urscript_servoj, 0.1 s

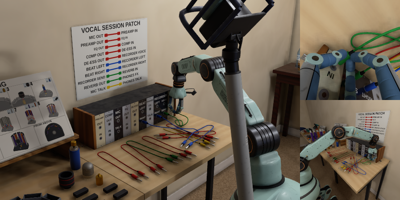R joints 24 40 59 7 67 -130, 582 -252 55, 6 0 -100, -25 97 -2, 6, tips 0 -15 145, 6 6 144, -7 5 145. Torso joints 131. Base. Camera -597 1187 782, 65 -68 -33, -72 -69 0
servoj([0.4196, 0.6958, 1.0246, 0.1163, 1.1748, -2.2740])
rq_move(245)
set_thumb([0.000, -0.015, 0.145])
set_index([0.006, 0.006, 0.144])
set_middle([-0.007, 0.005, 0.145])
set_torso([0.131])
set_base([0.000, 0.000, 0.0000])

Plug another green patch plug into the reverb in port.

servoj([0.4325, 0.6410, 1.1414, 0.1826, 1.0244, -2.3241])
rq_move(237)
set_thumb([0.001, 0.011, 0.129])
set_index([-0.003, -0.014, 0.133])
set_middle([0.001, -0.015, 0.134])
set_base([0.000, 0.000, 0.0003])
